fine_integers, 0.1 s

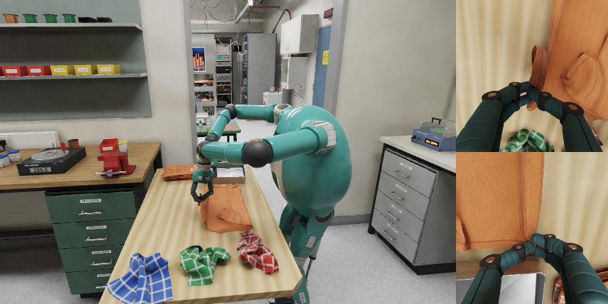R 472 -156 51, 14 0 -99, 99 -1 14, 0, tips 0 -5 141, 12 7 144, -12 8 144. L 505 150 105, 12 -1 -99, -99 -6 -12, 0, tips 0 4 141, 12 -6 144, -12 -7 144. Base. Camera 481 1177 668, -9 -94 -32, -99 10 -2
47206,-15622,5141,21562,21434,1515,0,0,-457,14096,1152,690,14380,-1151,790,14429,50501,14992,10500,-22286,20972,-1475,0,0,394,14096,1152,-622,14399,-1152,-696,14437,0,0,0

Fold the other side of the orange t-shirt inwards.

46671,-15724,5227,21457,21323,1726,0,0,1503,12880,1151,-1010,13476,-1151,-1053,13498,48515,15057,10893,-21939,21167,-1687,0,0,-1589,12866,1151,1159,13469,-1151,1197,13457,0,0,0
